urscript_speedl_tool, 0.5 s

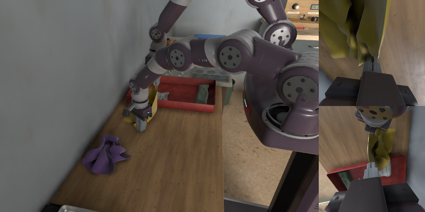R -20 459 901, -5 100 2, -97 -5 25, 1. L -91 625 786, -3 100 3, 71 4 -70, 7. Base. Camera 1419, -1 55 84, 100 2 0

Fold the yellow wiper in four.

speedl(in_tool([0.000, 0.000, 0.000, 0.00, 0.00, 0.00]), a=5) # right
rq_move(255) # right
speedl(in_tool([-0.001, -0.010, 0.000, 0.00, 0.00, 0.00]), a=5) # left
rq_move(255) # left
set_base([0.000, 0.000, 0.000])
